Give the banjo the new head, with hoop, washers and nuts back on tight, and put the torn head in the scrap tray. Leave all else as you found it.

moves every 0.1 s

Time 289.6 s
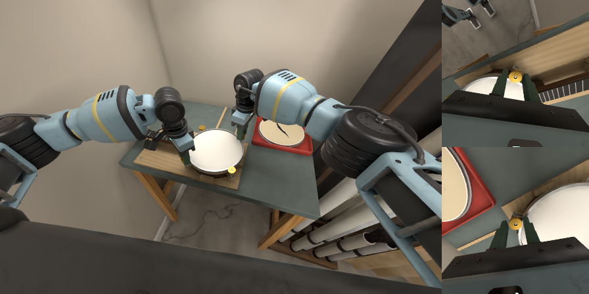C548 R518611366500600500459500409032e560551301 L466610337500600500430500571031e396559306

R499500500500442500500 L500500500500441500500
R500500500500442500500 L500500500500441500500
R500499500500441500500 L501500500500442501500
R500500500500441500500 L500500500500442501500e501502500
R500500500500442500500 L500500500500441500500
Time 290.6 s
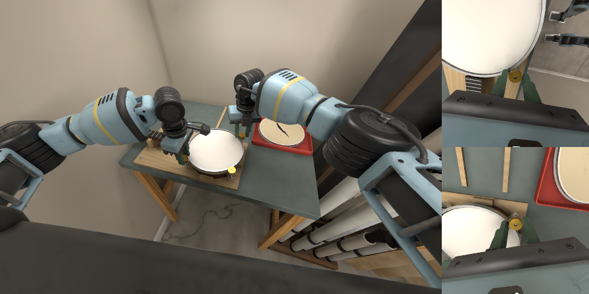C548 R518611366500600500598500519032e561551301 L466610337500600500483500402030e397563305

R500500500500491500500 L500500500500490500500
R500500500500534500500 L500500500500534500500e498495500
R500500500500554500500 L500500500500555500500
R500500500500558500500 L500500500500558499495
R499500500500559500494 L500500500500558499500
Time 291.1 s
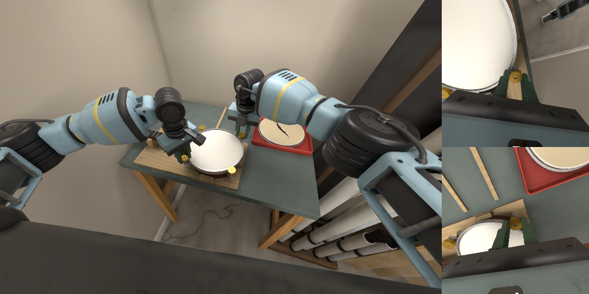C548 R519611366500600500593500462025e561551302 L466610337500600500431500427025e397563305

R499500500499559500500 L500500500500559499500e498493500
R499500500499558500500 L500500500500559499500
R499500500500559500500 L500500500500559499500
R499500500500559500500 L500500500500558499500
R499500500500558500500 L500500500499558500500e499494501
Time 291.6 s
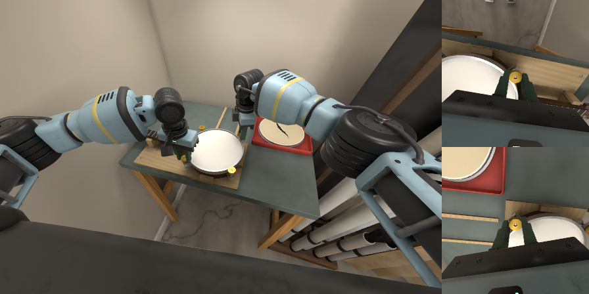C548 R519612366500600499507499400025e560551302 L466611337500600501404500528025e396561306

R499500501500558500500 L500500500499559500500
R499500501500559500500 L500500499499559499500
R499500501501559501500 L500500499499558499500
R499500501501558501500 L500500499499558499500e499495501
R499500501500558500500 L500500499499559499500
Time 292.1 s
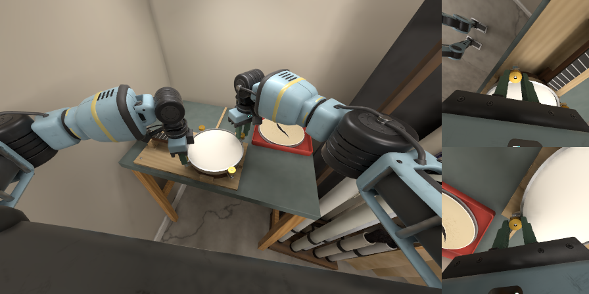C548 R519611366500600500409500458025e561551301 L466610337500600500493500600025e396558306

R499500501500559500500 L500500499499559500500
R499500501500559500500 L500500499499558500500e499495500
R500500501501558500500 L500500499499558500500
R500500501501558500500 L500500499499559500500
R500500501500559500500 L500500499499559499500
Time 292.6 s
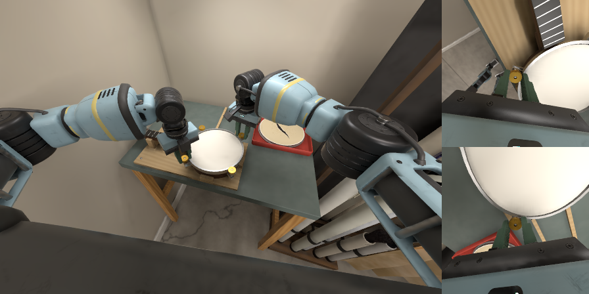C548 R518611366500600500421500562025e561552301 L466610337500600500586500551025e396556306

R500500501500559500500 L500500499499558499500e499495500
R500500501500558500500 L499500499499558500500
R500500501500558500500 L499500499500559500500
R500500500500559500500 L500500499499559500500
R501500500500559500500 L500500499499558500500e500496501
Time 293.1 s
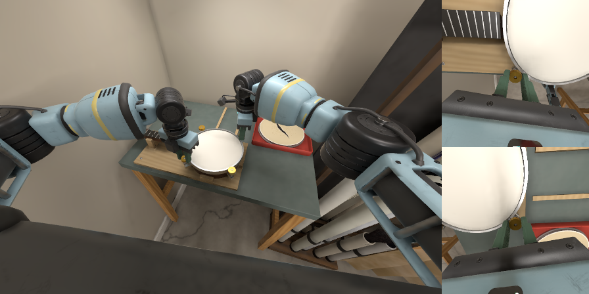C548 R518612366500600500520500598025e561552301 L466611337499600500585501447025e396555307

R501500500500554500500 L500500500499554499500
R500500500500534500500 L499500500500534499500
R500500500500513500500 L499500500500512500500
hold
L499500499500500500500
hold
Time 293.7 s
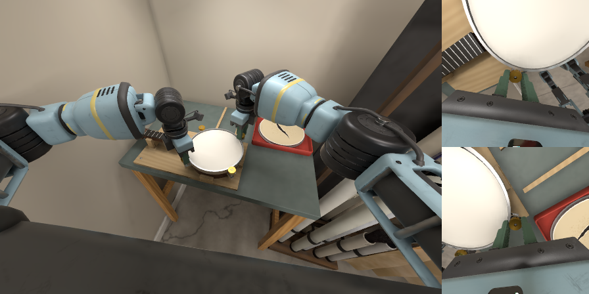C548 R518611366500600500558500582025e561552301 L466610337500600500556500417025e396554307

hold
R500500500500475500510 L500500500500476500510
R500500500500451500506 L500500499500451501507e501501500
R500500500500442500500 L500500500500442501500
R500500500500442500500 L500500500500442500500
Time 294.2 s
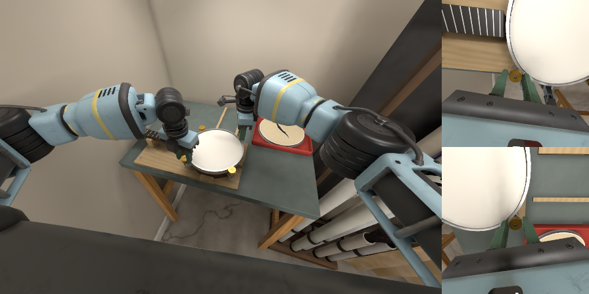C548 R518612366500600500492500600031e561552302 L466611337499600500596501471032e396555307

R500500500500442500500 L500500500500441500500e499502500
R500499500500441500500 L500499500500441500500
R500499500500441500500 L500499500500442501500
R500499500501442500500 L500500500500442501500
R500500500501442500500 L500500500500442500500e500501499
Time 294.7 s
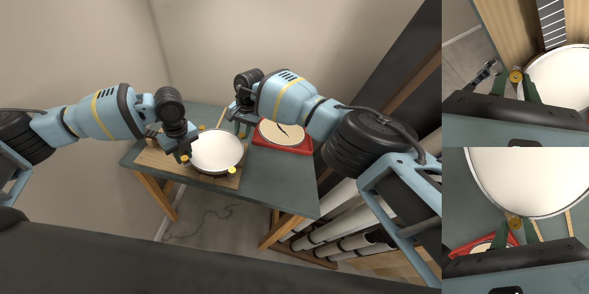C548 R518611366500600500412500548031e561552301 L466610337500600499577500564032e396556306

R500500500500441500500 L500500500500442500500
R499500500500441500500 L500499500500441501500
R500501500500442500500 L500501500500441501500
R501500500500442500500 L501500501501442501500e500502500
R500500500500442500500 L500500500500442501500
